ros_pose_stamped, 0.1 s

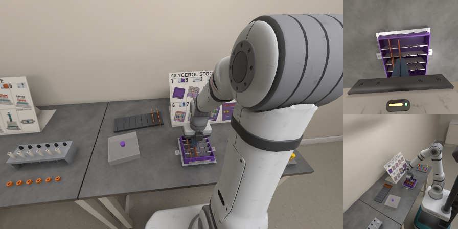R 403 -17 866, 0 0 -100, -1 -100 0, 0. Base. Camera 6 140 1439, 73 -9 -68, -12 -99 0
pose: {position: {x: 0.4029, y: -0.0167, z: 0.8659}, orientation: {x: -1.000, y: 0.007, z: 0.000, w: 0.002}}
gripper: {position: 0.0003}
base: {forward: 0.0000, left: 0.0000, turn_left: 0.000}

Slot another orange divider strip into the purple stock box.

pose: {position: {x: 0.4030, y: -0.0167, z: 0.8500}, orientation: {x: -1.000, y: 0.007, z: 0.003, w: 0.002}}
